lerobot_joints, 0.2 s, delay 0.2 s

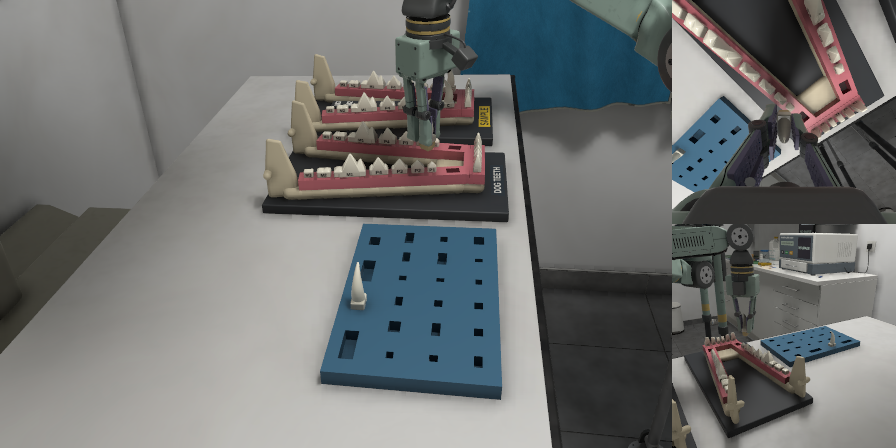R joints 60 103 -75 120 -71 96 -75, 626 17 133, 1 1 -100, -68 -74 -1, 17. Torso joints 617. Camera 599 960 538, 16 -84 -52, -99 -15 -7
{"j1.pos": 60.0, "j2.pos": 103.3, "j3.pos": -74.6, "j4.pos": 119.6, "j5.pos": -71.1, "j6.pos": 95.8, "j7.pos": -74.9, "grip.pos": 14, "t1.pos": 617.2}

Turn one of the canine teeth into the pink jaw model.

{"j1.pos": 75.7, "j2.pos": 101.4, "j3.pos": -72.2, "j4.pos": 125.6, "j5.pos": -70.2, "j6.pos": 97.2, "j7.pos": -112.7, "grip.pos": 10, "t1.pos": 618.1}
